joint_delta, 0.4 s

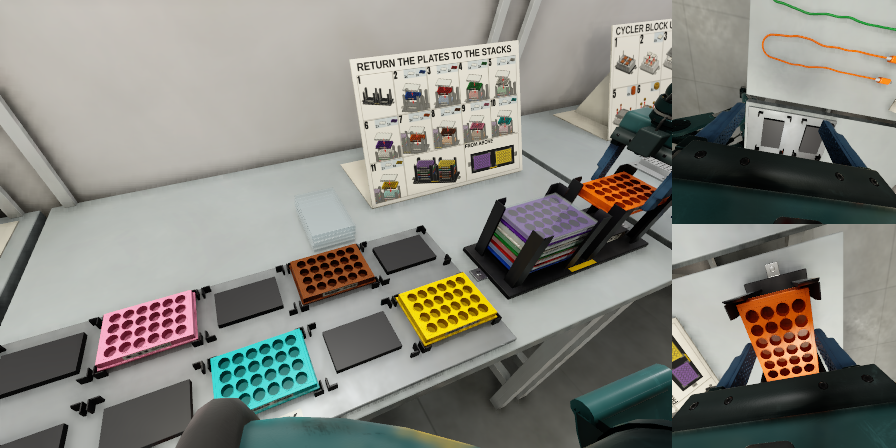R joints 93 85 -86 69 -92 97 -109, 374 -639 113, 0 0 -100, -100 -5 0, 80. L joints 97 98 -78 122 -81 108 -64, 290 436 164, -2 1 -100, 100 0 -2, 104. Torso joints 364. Base. Head -18 43. Camera 108 -25 440, 70 -23 -68, -31 -95 0

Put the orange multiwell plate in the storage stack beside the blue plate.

R425505465505534394501490
